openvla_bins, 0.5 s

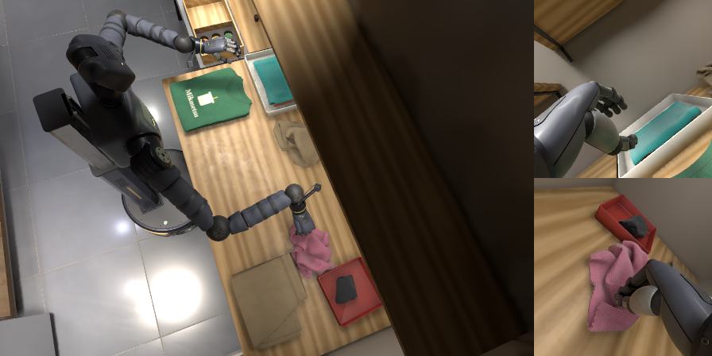R 159 208 1337, -4 37 93, 50 81 -30, 0, tips 14 45 125, 20 52 126, 4 48 125, -13 47 122, -27 49 109. L -151 -539 1418, 65 23 72, -76 23 61, 45, tips 15 -17 125, 21 -77 125, 4 -77 125, -13 -78 122, -28 -80 109. Base. Camera 2136, 7 -31 -95

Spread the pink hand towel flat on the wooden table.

128 127 125 128 128 128 0 125 100 142 130 143 135 127 137 132 128 131 128 128 131 128 128 128 128 128 128 128 121 128 128 128 128 128 128 128 128 128 128 128 128 128 128 128 128 128 128
